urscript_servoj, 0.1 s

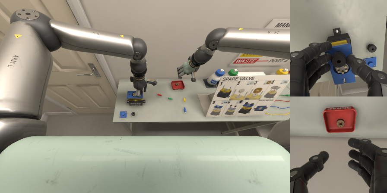R joints 107 49 -118 107 -62 -12 51, 597 -276 169, 36 -3 -93, -9 99 -6, 35, tips 0 -27 145, 23 25 146, 0 26 147, -23 25 146. L joints 100 15 -108 105 -73 5 164, 463 29 139, -1 0 -100, -97 26 1, 26, tips 0 23 145, 23 -21 146, 0 -21 147, -23 -21 146. Torso joints 869. Base. Head 0 60. Camera 123 -1 678, 50 0 -87, 0 -100 0
servoj([1.8720, 0.8477, -2.0576, 1.8733, -1.0877, -0.2137, 0.8822]) # right
rq_move(183) # right
set_thumb([0.000, -0.027, 0.145]) # right
set_index([0.023, 0.025, 0.146]) # right
set_middle([0.000, 0.026, 0.147]) # right
set_ring([-0.023, 0.025, 0.146]) # right
servoj([1.7381, 0.2614, -1.8837, 1.8291, -1.2719, 0.0918, 2.8639]) # left
rq_move(203) # left
set_thumb([0.000, 0.023, 0.145]) # left
set_index([0.023, -0.021, 0.146]) # left
set_middle([0.000, -0.021, 0.147]) # left
set_ring([-0.023, -0.021, 0.146]) # left
set_torso([0.869])
set_base([0.000, 0.000, 0.0000])
set_head([-0.0001, 1.0485])

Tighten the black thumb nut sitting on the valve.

servoj([1.7363, 0.2614, -1.8830, 1.8288, -1.2732, 0.0905, 2.8716]) # left
rq_move(238) # left
set_thumb([0.000, 0.022, 0.145]) # left
set_index([0.023, -0.017, 0.146]) # left
set_middle([0.000, -0.017, 0.147]) # left
set_ring([-0.023, -0.017, 0.146]) # left
set_base([0.000, 0.000, 0.0001])
set_head([-0.0021, 1.0459])
